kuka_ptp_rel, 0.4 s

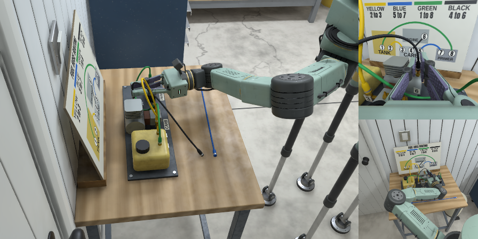R joints -30 108 112 128 -2 -87 60, 795 -208 110, 99 -13 -4, -13 -99 3, 9. Torso joints 590. Base. Camera 1091 602 845, -34 -62 -70, -90 44 5

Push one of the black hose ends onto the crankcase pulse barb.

PTP_REL {A1 0.49, A2 -1.08, A3 1.27, A4 -0.44, A5 1.33, A6 -0.39, A7 -0.38}
GRIP(0.4)
